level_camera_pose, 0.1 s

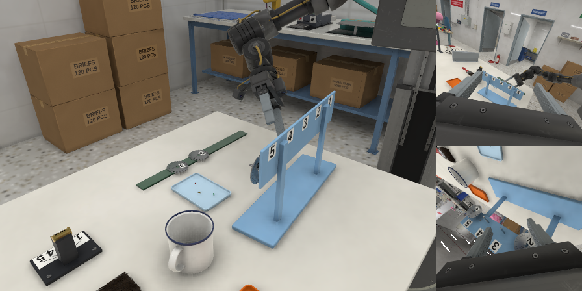R 129 344 710, 13 59 -80, 43 69 58, 74. L 506 60 541, -97 7 24, 24 -7 97, 110. Camera 496, -1 49 87, 100 2 0
R532586428513559420543569558074 L626515385403507524524493597110

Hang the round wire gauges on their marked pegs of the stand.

R525586416512558420542570557074
